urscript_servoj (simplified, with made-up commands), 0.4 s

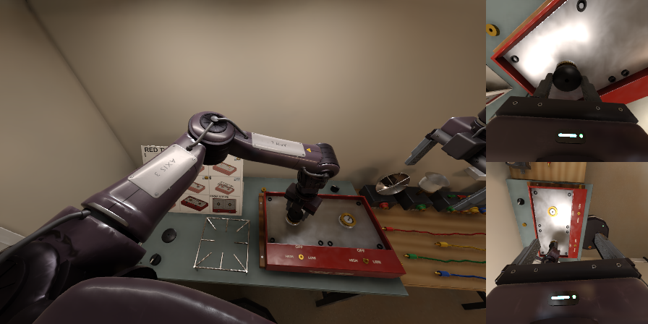R joints 155 31 -147 96 -74 50 -161, 489 -272 417, 0 0 -100, -90 -44 0, 110. L joints 91 -1 -109 70 -72 8 142, 498 -46 111, 0 0 -100, -34 -94 0, 55. Torso joints 780. Base. Camera 133 28 694, 66 26 -70, 36 -93 0
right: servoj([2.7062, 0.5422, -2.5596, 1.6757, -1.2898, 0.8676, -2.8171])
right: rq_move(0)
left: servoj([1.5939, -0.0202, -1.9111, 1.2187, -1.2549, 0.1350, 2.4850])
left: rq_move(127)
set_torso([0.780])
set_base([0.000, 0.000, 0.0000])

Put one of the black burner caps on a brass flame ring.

left: servoj([1.5903, -0.0176, -1.9127, 1.2191, -1.2525, 0.1322, 2.4833])
left: rq_move(151)
set_base([0.000, 0.000, 0.0004])
